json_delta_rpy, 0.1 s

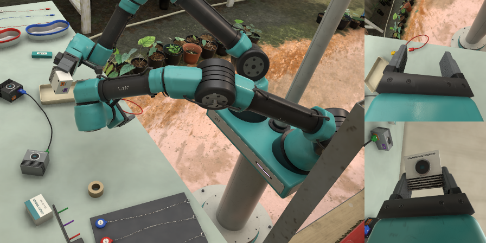R 697 -397 198, 66 75 2, -26 20 94, 65. L 545 -244 125, -77 -43 -47, -18 86 -47, 75. Camera 957 539 956, -48 -54 -70, -83 54 15

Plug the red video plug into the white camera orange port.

{"right": {"position": {"x": 2.8, "y": -3.3, "z": -1.6}, "rotation": {"roll": 2.3, "pitch": 3.9, "yaw": -2.8}, "grip": 0.58}, "left": {"position": {"x": -5.2, "y": -3.0, "z": -3.6}, "rotation": {"roll": -0.3, "pitch": -4.4, "yaw": -3.9}, "grip": 0.75}}
